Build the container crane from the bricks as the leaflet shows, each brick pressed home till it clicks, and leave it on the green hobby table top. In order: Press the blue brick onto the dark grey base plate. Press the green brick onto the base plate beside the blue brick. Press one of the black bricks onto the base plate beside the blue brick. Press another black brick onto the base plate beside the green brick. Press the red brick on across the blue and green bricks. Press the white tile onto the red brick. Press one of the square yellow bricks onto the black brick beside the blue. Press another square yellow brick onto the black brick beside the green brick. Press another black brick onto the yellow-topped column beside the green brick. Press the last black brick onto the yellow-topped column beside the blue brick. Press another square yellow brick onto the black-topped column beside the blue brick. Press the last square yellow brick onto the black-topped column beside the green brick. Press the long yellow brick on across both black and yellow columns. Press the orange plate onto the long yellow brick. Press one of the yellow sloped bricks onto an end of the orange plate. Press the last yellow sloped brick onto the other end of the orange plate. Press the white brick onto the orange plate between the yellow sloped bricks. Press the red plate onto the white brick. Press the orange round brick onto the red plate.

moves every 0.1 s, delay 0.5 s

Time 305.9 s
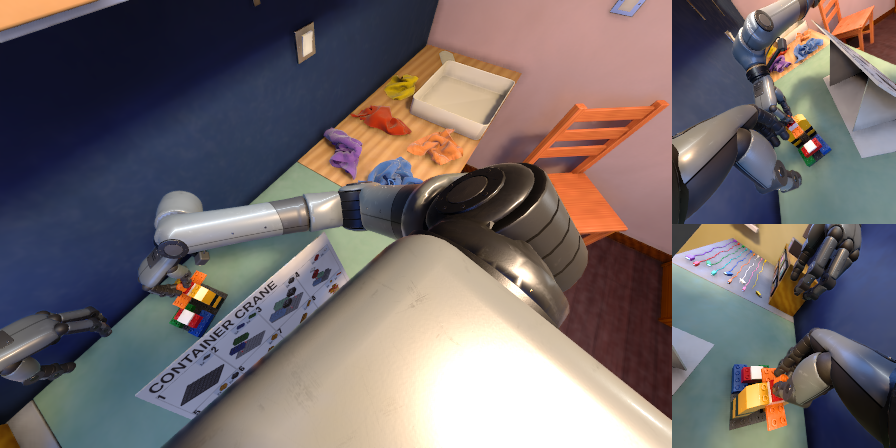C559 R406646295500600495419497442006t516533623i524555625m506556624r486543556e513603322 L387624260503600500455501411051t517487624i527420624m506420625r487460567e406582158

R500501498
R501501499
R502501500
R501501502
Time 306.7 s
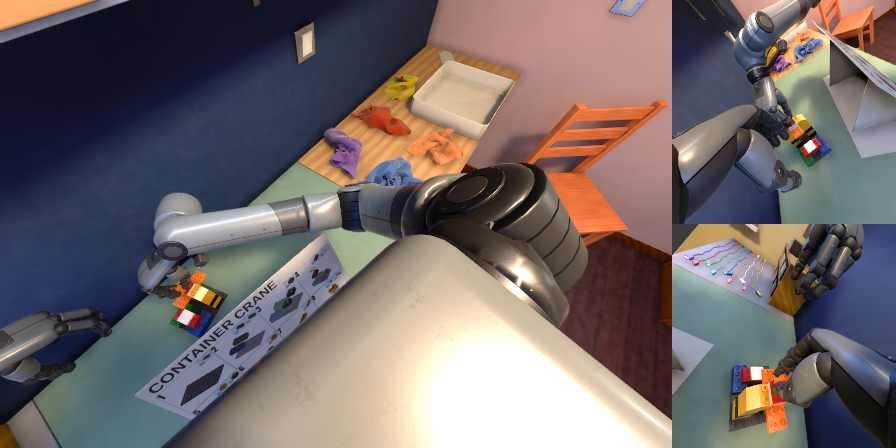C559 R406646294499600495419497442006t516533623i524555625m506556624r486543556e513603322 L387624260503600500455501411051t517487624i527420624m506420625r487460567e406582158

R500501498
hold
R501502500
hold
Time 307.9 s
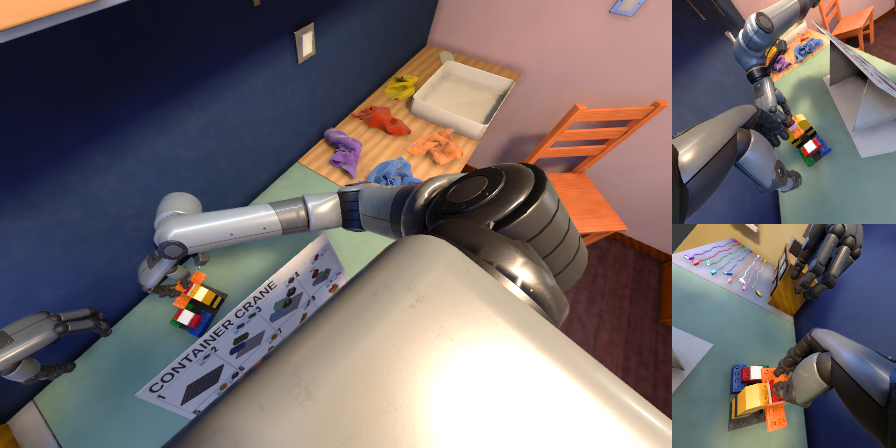C559 R406647295499600495419497442006t516533623i524555625m506556624r486543556e513603322 L387624260503600500455501411051t517487624i527420624m506420625r487460567e406582158

Rt503514496i499490496m500495498
Rt503512497i499491497m500497499
Re500497503
Rt502512497e499486515
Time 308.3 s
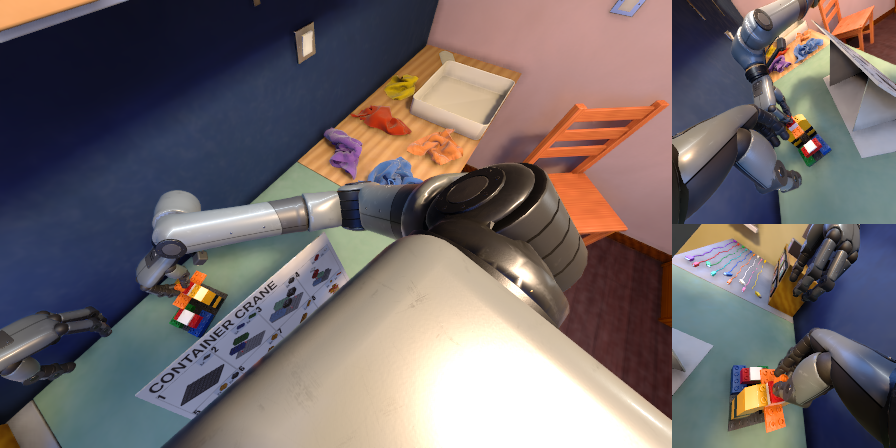C559 R406645294500600495419497442006t516533623i524555625m506556624r486543556e513603322 L387624260503600500455501411051t517487624i527420624m506420625r487460567e406582158

R500500499e497475525
Re495468528
R501500500e493465525
R501500500e492463522
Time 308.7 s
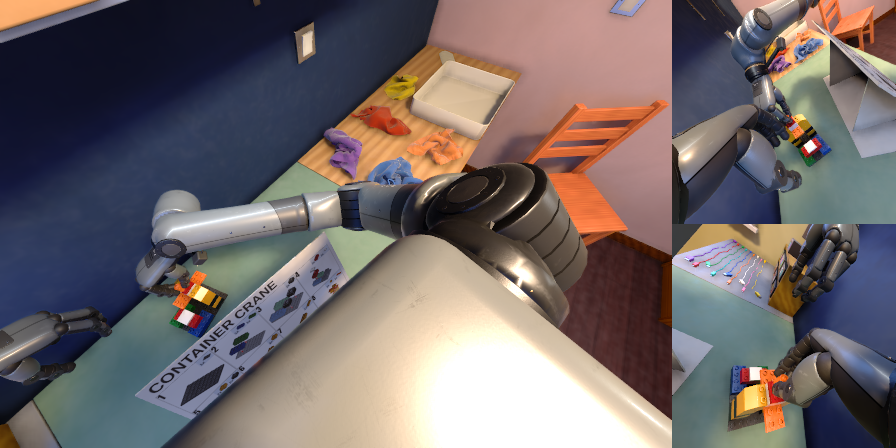C559 R406645294500600495419497442007t517532624i524555626m506556625r486543556e513602323 L387624260503600500455501411051t517487624i527420624m506420625r487460567e406582158

Re490462519
R501500500e487463515
Re486463511
Re486467507
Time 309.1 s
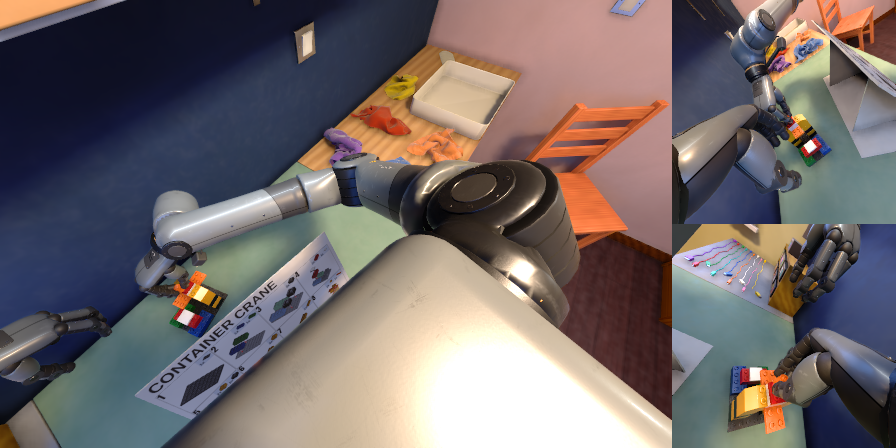C559 R405645294499600495419497442007t517532624i524555626m506556625r486543556e511589333 L387624260503600500455501411051t517487624i527420624m506420625r487460567e406582158

hold
R501500500499500499500
hold
R500500500500500500500
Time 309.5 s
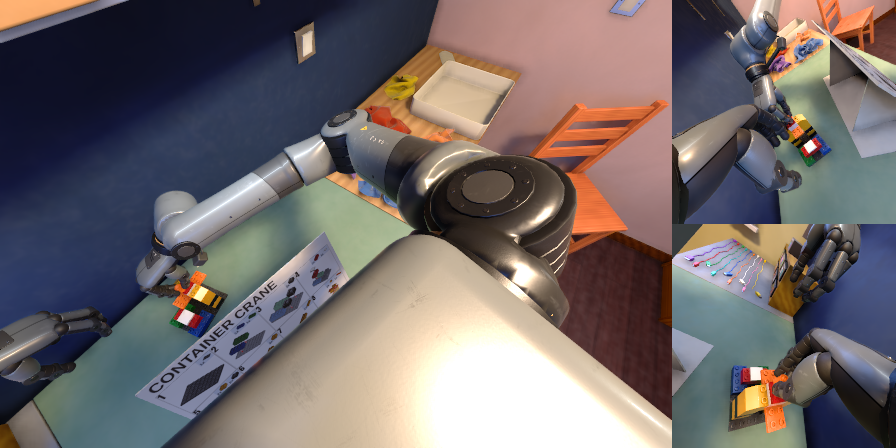C559 R406645294499600495419497442007t517532624i524555626m506556625r486543556e506573340 L387624260503600500455501411051t517487624i527420624m506420625r487460567e406582158

hold
R500500500500504500500
R500500500500512500500
R501500500500517499500
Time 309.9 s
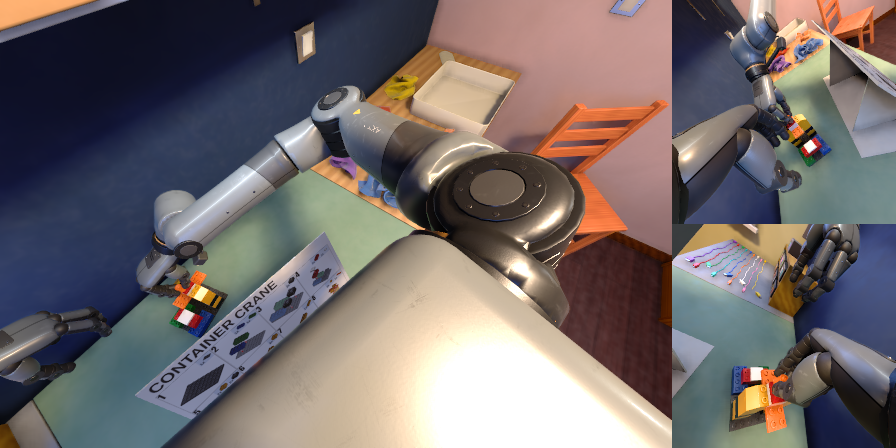C559 R406645295500600494418497442007t517532624i524555626m506556625r486543556e504569341 L387624260503600500455501411051t517487624i527420624m506420625r487460567e406582158

R501500500500518499500t502513496m500496498
R500500500500519500500t502512497
R500500500500519500500t502513496
R500500500500519500500
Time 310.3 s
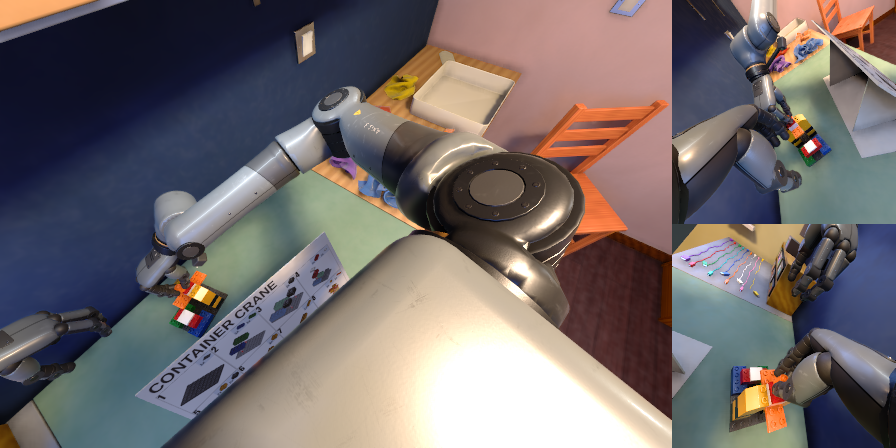C559 R406645295499600495414497449007t517532624i524555626m506556625r486543556e506570341 L387624260503600500455501411051t517487624i527420624m506420625r487460567e406582158

R500500500500519500500t502512497m500496499
R500501500500519499500t502513496i499490496
R499501501500518499500t502512497e502515491
R499500500500518500500i499491496
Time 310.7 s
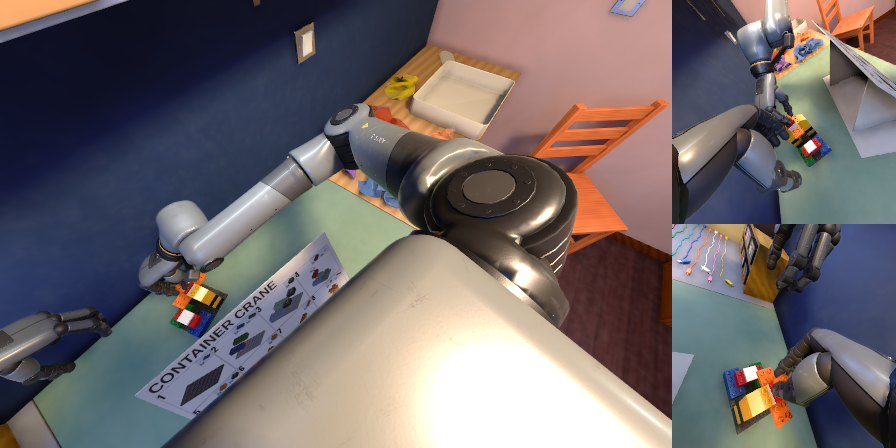C559 R405645295498600495403497475007t517532624i524555626m506556624r486543556e510578340 L387624260503600500455501411051t517487624i527420624m506420625r487460567e406582158

R500500500501519500500
R500501500500519499500t502513496m500496498
R500501500500519499500t502515496i499490497m500495498
R500501500501514500500t502512496i499491497m500496498e495507492
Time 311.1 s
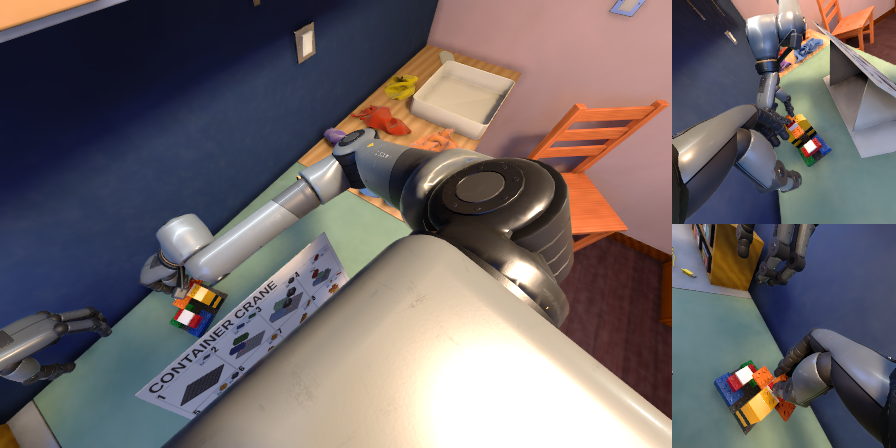C559 R405645295497600495400497503007t516532624i524555625m506556625r486543556e513587336 L387624260503600500455501411051t517487624i527420624m506420625r487460567e406582158

R500501500501507500500t502513496
Rt502512497
hold
hold
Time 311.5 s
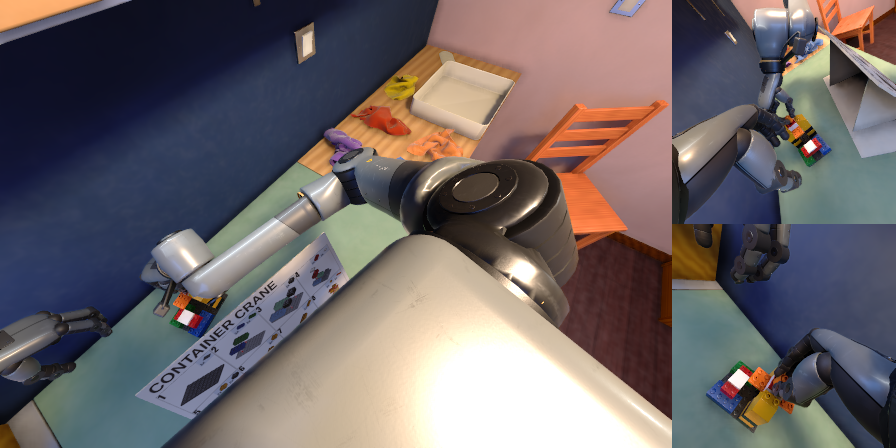C559 R405645295495600496405497531007t516532624i524555625m506556625r486543556e512594331 L387624260503600500455501411051t517487624i527420624m506420625r487460567e406582158

hold
R500500499503500498500
R500501498506500497500
R500501498505500498500
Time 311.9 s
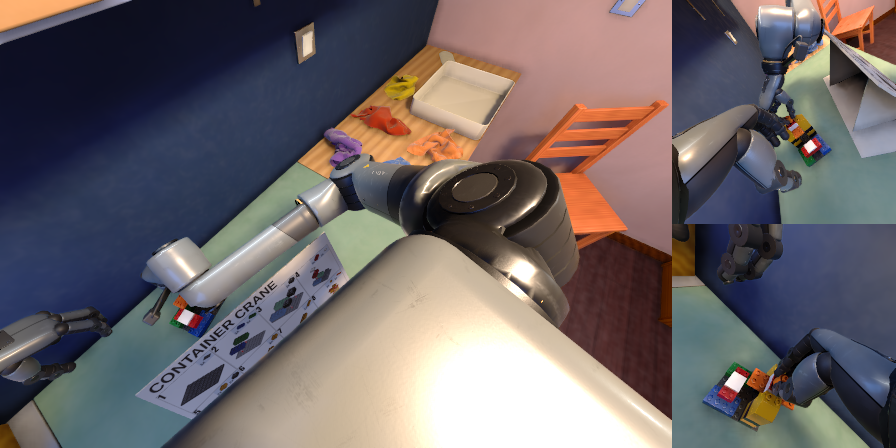C559 R405645295495600497407496537007t516532624i524555625m506556625r486543556e511594330 L387624260503600500455501411051t517487624i527420624m506420625r487460567e406582158

R500501499
R501502500
R501503501
R501503501
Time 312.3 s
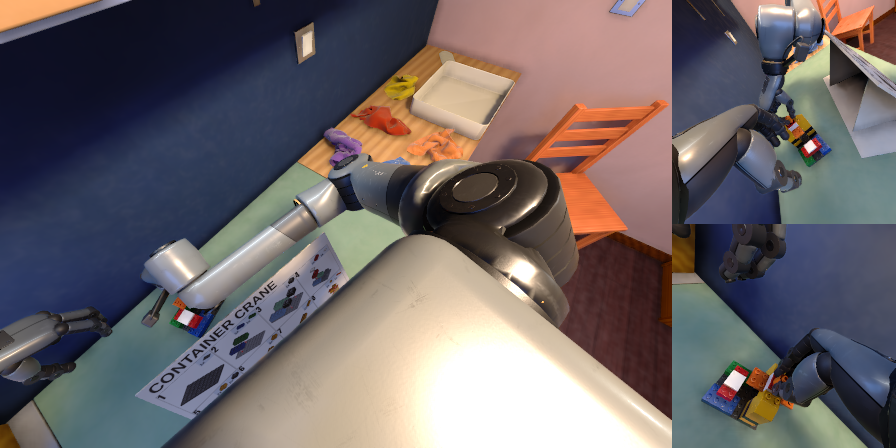C559 R405645295497600502407497537007t516532624i524555625m506556625r486543556e509594329 L387624260503600500455501411051t517487624i527420624m506420625r487460567e406582158

R500502500t502513496
Rt502514496
Rt502516495i499490496m500495498
Rt502517494i499489496m500494497
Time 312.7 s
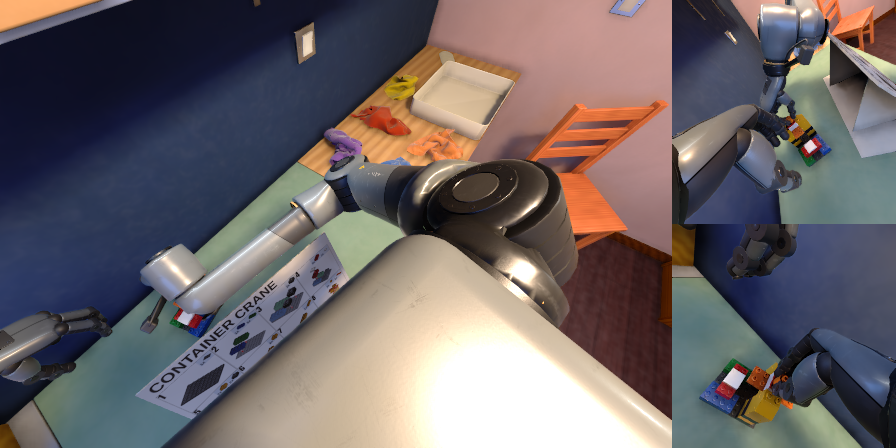C559 R405646295498600504407496537007t516532624i524555625m506555625r486543556e509594329 L387624260503600500455501411051t517487624i527420624m506420625r487460567e406582158

hold
Rt502513496i499492497m500496498
Rt501504499i500497499m500498499
Rt500499500i500501500m500501500
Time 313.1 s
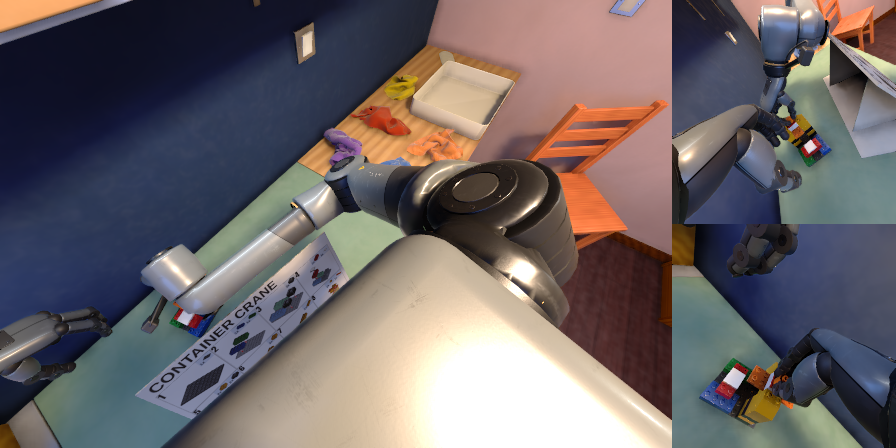C559 R405646295498600504407496537006t516532624i524555625m506555625r486543556e509594329 L387624260503600500455501411051t517487624i527420624m506420625r487460567e406582158

Rt500499500i500501500m500501500
Rt500498500i500502500m500502500
Rt500498500i500502500m500502500
Rt500495500i501509500m500507500r500499502
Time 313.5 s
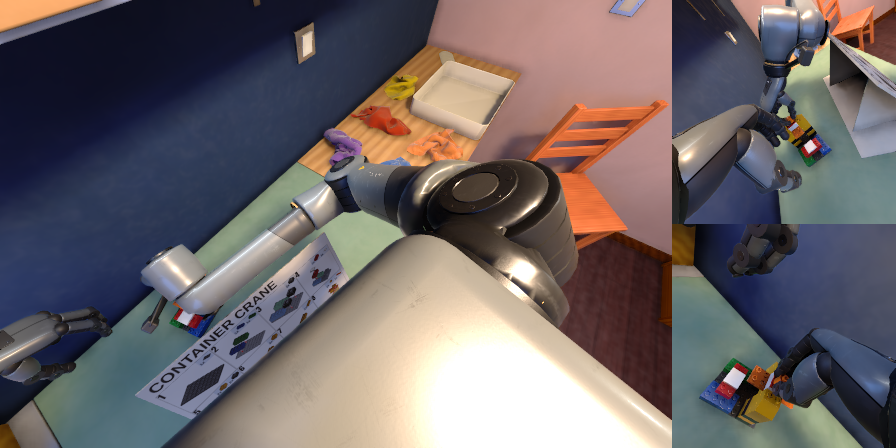C559 R405646295498600504407496537007t516532624i524555626m506556625r486543556e509594329 L387624260503600500455501411051t517487624i527420624m506420625r487460567e406582158

Rt501491500i501515499m500512500r500499505
Rt501487500i502517499m500515500r500498506
Ri501512499m500513500r500498506
Rt500496500m500507500r500499505
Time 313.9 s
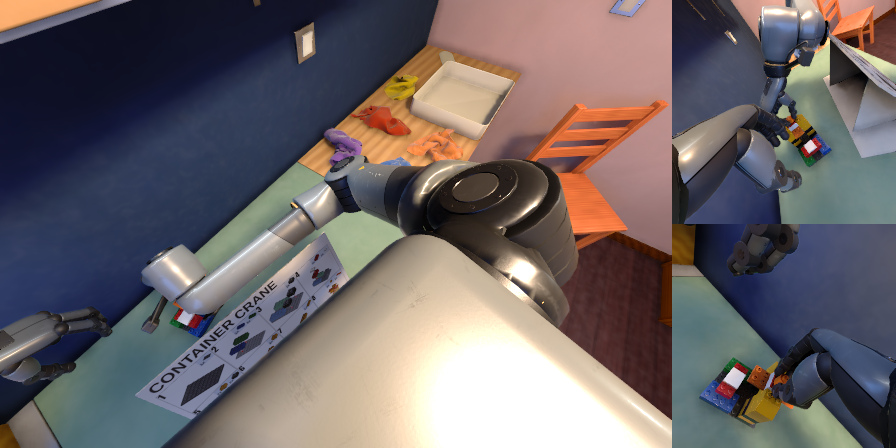C559 R405647295498600504407497537012t516529624i524558626m506558625r486543556e509594329 L387624260503600500455501411051t517487624i527420624m506420625r487460567e406582158

hold
Rr500500502
hold
R500499500
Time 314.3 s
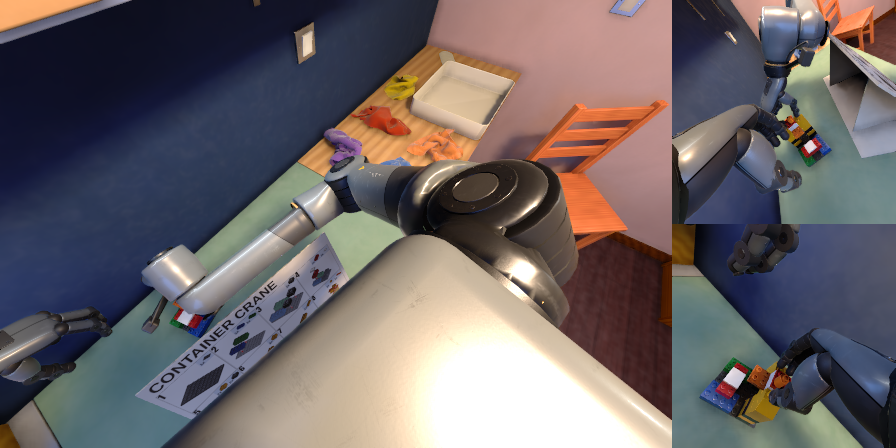C559 R405647295498600504407497537040t517517624i526575625m506574625r487540563e509594329 L387624260503600500455501411051t517487624i527420624m506420625r487460567e406582158

hold
R500496500i500499500
R500485500
R500476501
R500480500
R499490501
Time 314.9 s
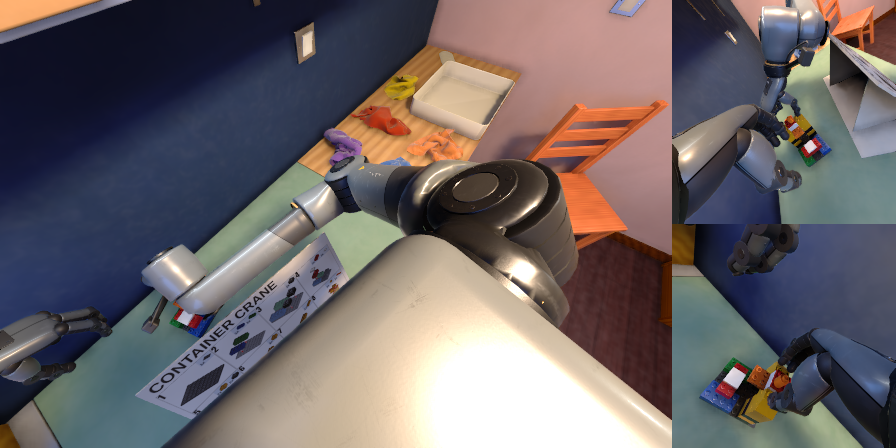C559 R405646295498600504407497537043t517517624i526577624m506576625r487540566e509594329 L387624260503600500455501411051t517487624i527420624m506420625r487460567e406582158

R488497506500499499500
R479500511500500498500
R483502508500500499500
R494504502
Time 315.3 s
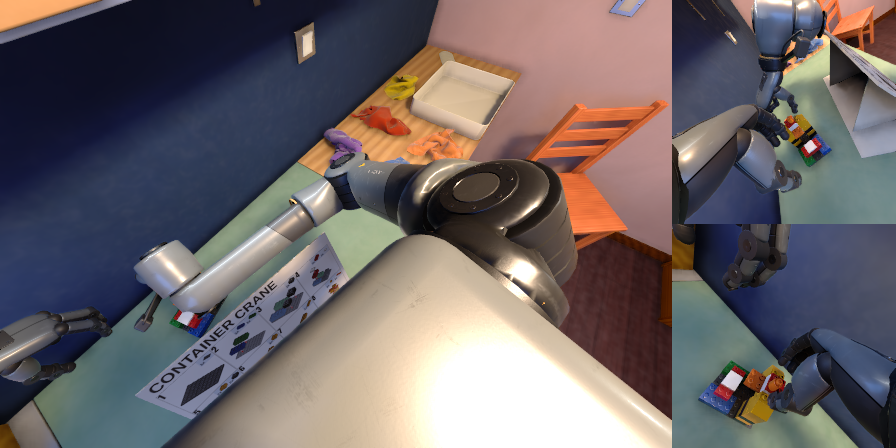C559 R405640295497600504407496537043t517517624i526576624m506576625r487540566e509592330 L387624260503600500455501411051t517487624i527420624m506420625r487460567e406582158

hold
hold
hold
hold
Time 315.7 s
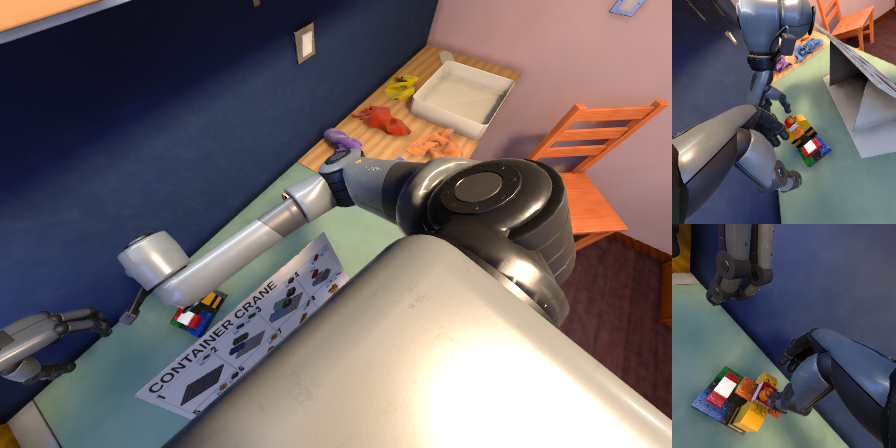C559 R400638298500600503407498537043t517517624i526576624m506576625r487540566e504590329 L387624260503600500455501411051t517487624i527420624m506420625r487460567e406582158

R500504500e499498501
R501506500500501500500
R501507500
R501508500
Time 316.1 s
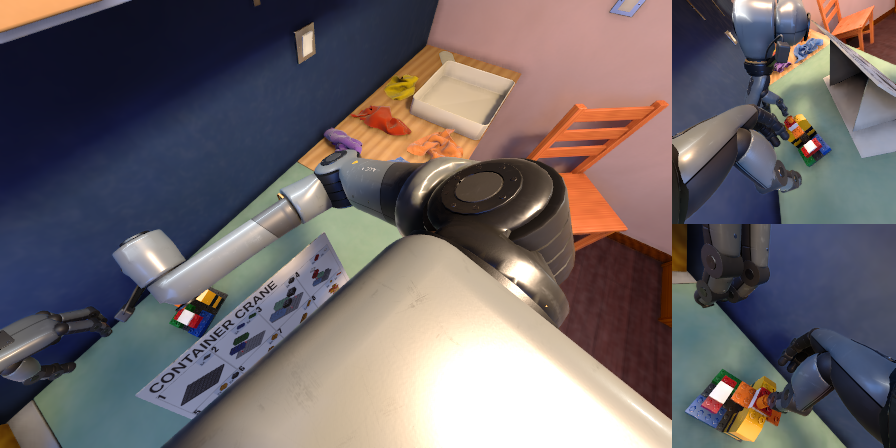C559 R399639298499600504407498537043t517517624i526576624m506576625r487540566e504591329 L387624260503600500455501411051t517487624i527420624m506420625r487460567e406582158

R500508500
R500508500
hold
hold
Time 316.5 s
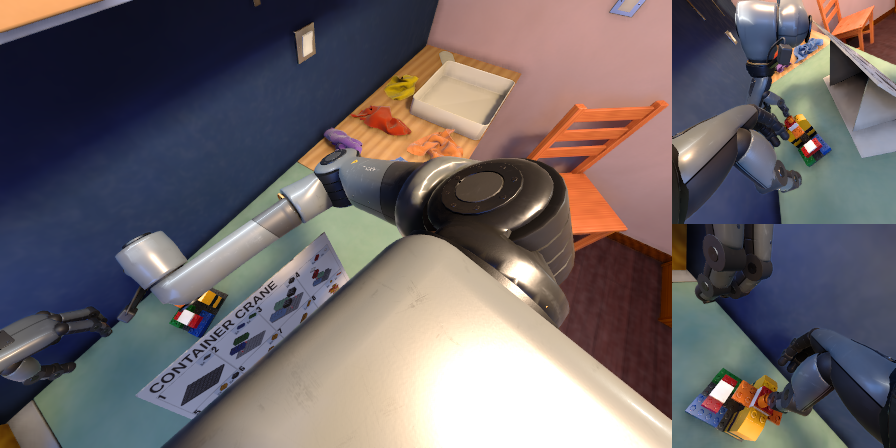C559 R400641298499600504407498538043t517517624i526576624m506576625r487540566e504591329 L387624260503600500455501411051t517487624i527420624m506420625r487460567e406582158

R501504501t501501500
R501501501
R500499501
R500496501
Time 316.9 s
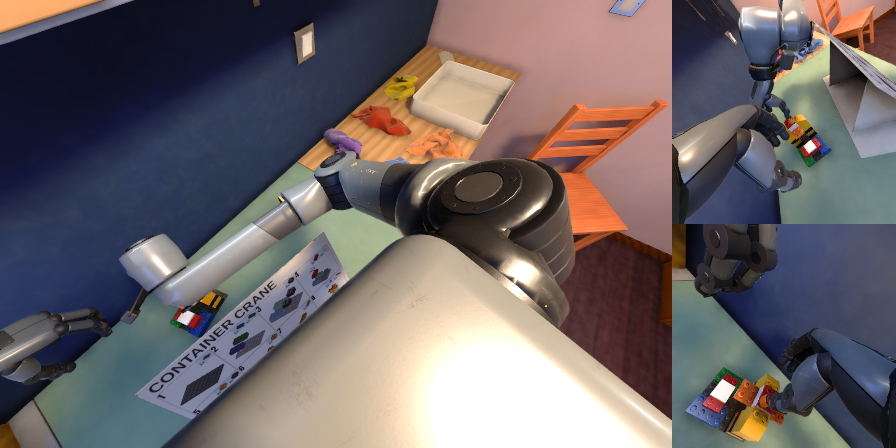C559 R399643298499600504407498537043t516516624i526576624m506576625r487540566e504591329 L387624260502600500455501411051t517487624i527420624m506420625r487460567e406582159

R500492500
R500490500
R500493500
hold
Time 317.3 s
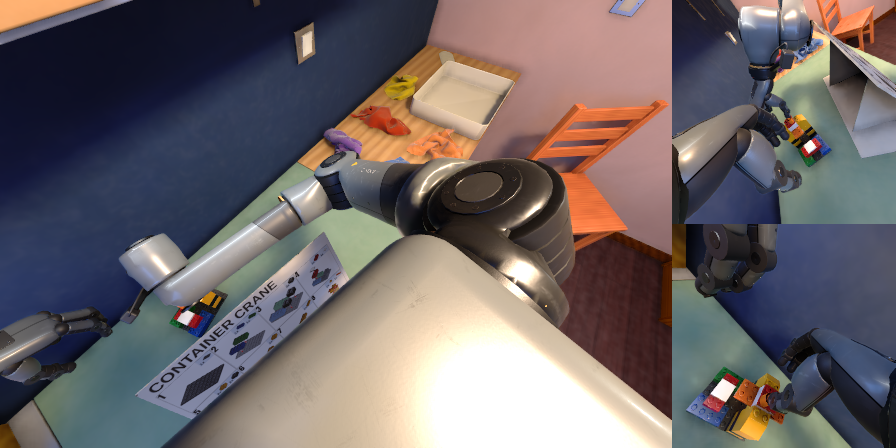C559 R399642298500600503407498538043t517517624i526576624m506576625r487540566e504591329 L387624260503600500455501411051t517487624i527420624m506420625r487460567e406582158

hold
hold
R501494500t500494500i501506500m500506500
R503488500t500489500i501511500m500511500
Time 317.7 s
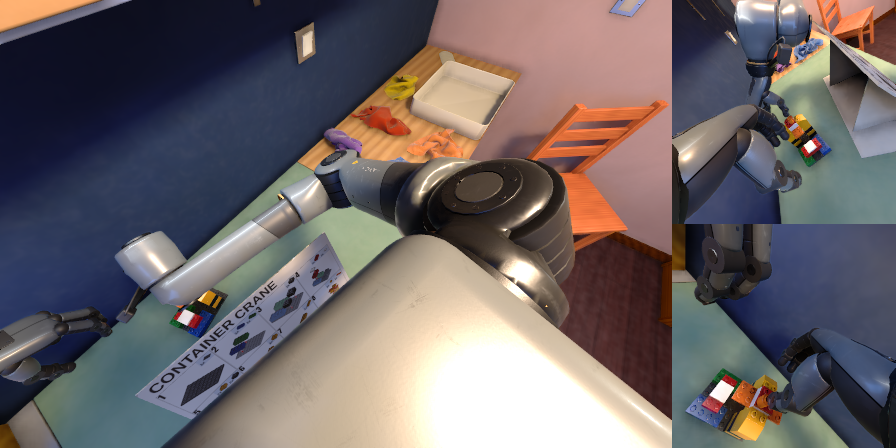C559 R399639298499600503407498538042t517517624i526576624m506576625r487540566e504590329 L387624260503600500455501411051t517487624i527420624m506420625r487460567e406582158

R512487501t500487500i501512500m500512500
R525488501i501508500
R537486502e528497517
R544483503e533495518
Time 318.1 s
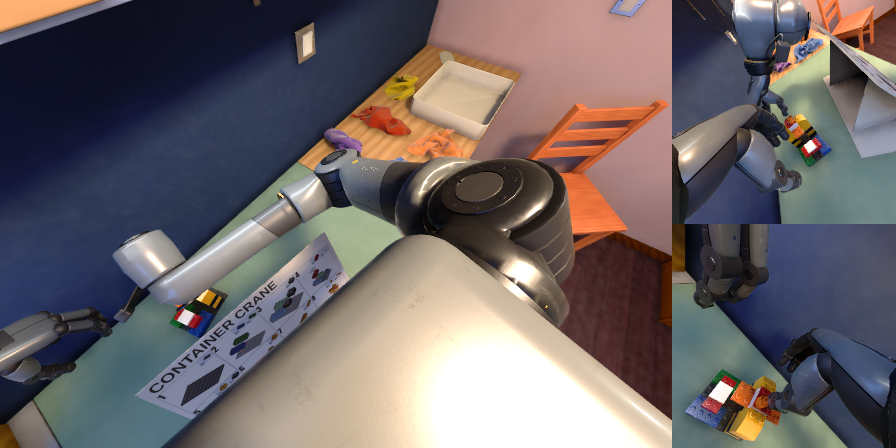C559 R400638298499600504407498538045t517516624i526577624m506578625r487540566e504590329 L387624260503600500455501411051t517487624i527420624m506420625r487460567e406582158

R548483503e537495516
R549485503
R544489502
R537492501
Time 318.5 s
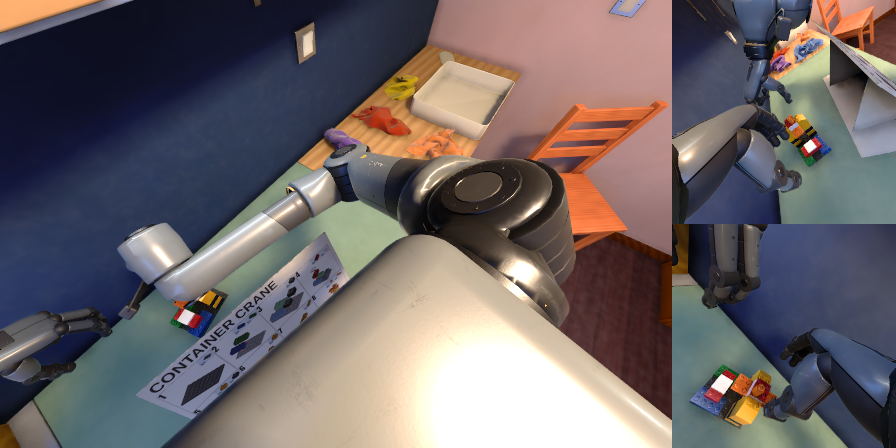C559 R409632298499600504407497538069t517504624i527589625m506589625r487540566e512589334 L387624260503600500455501411051t517487624i527420624m506420625r487460567e407582158

R527499501
R516505501
R507506501
hold
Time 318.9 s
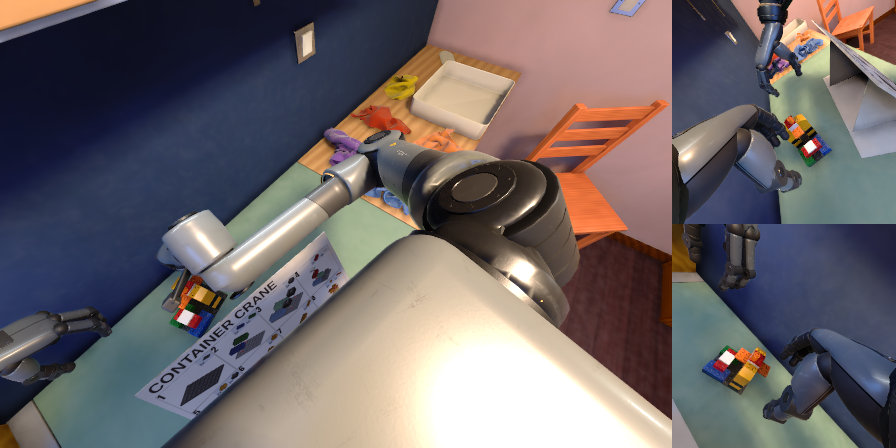C559 R429626299498600504407497538070t517503624i527590625m506590625r487540566e528587340 L387623260503600500455501411051t517487624i527420624m506420625r487460567e406582158

hold
hold
hold
hold
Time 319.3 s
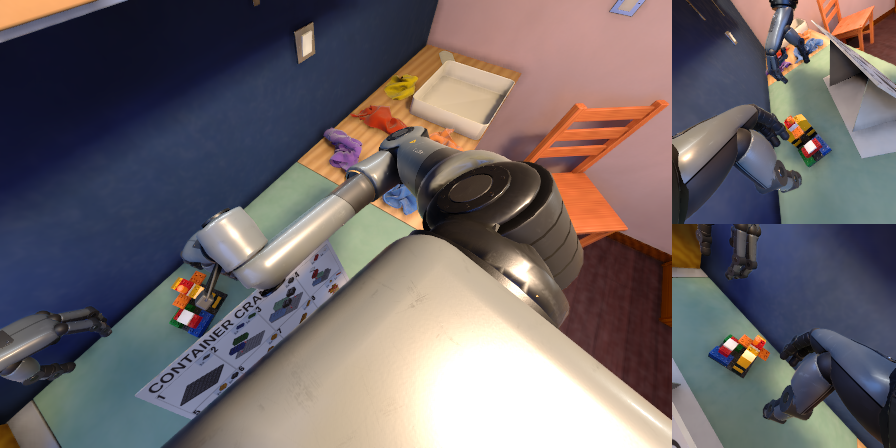C559 R437626300499600503407498538070t517503624i527590625m506590625r487540566e536587341 L387623260503600500455501411051t517487624i527420624m506420625r487460567e406582158

hold
hold
hold
hold
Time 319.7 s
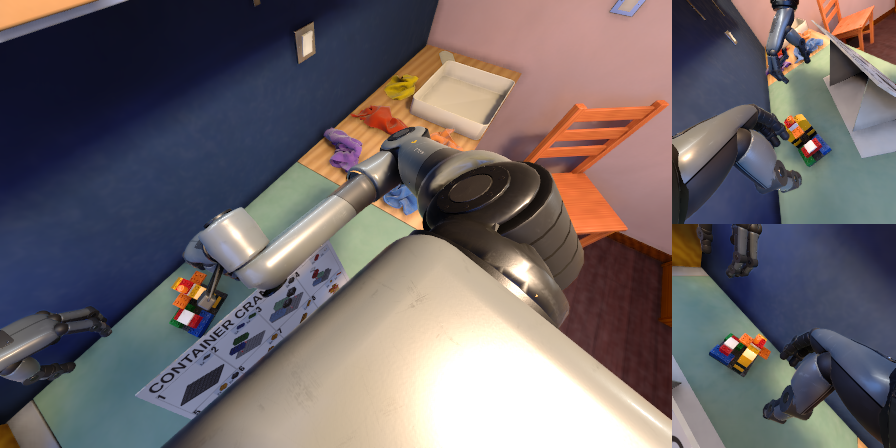C559 R437627300499600503407498538070t517503624i527590625m506590625r487540566e536587341 L387624260503600500455501411051t517487624i527420624m506420625r487460567e406582158

hold
hold
hold
hold
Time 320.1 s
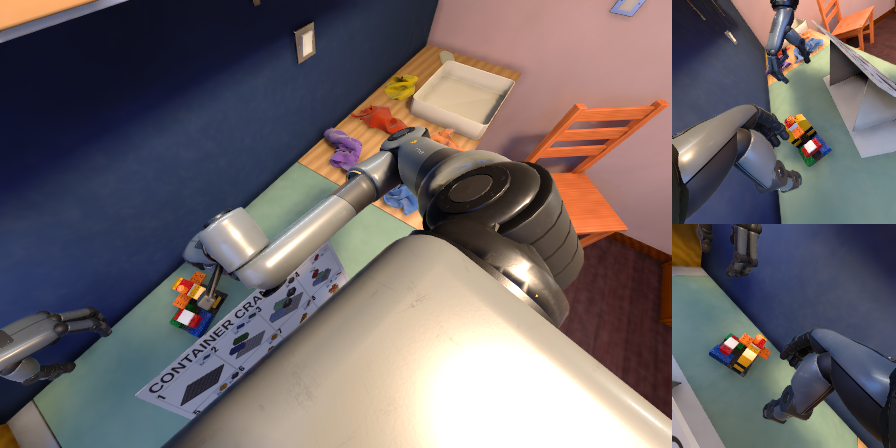C559 R437627300499600503407498538070t517503624i527590625m506590625r487540566e536587341 L387624260503600500455501411051t517487624i527420624m506420625r487460567e406582158

done
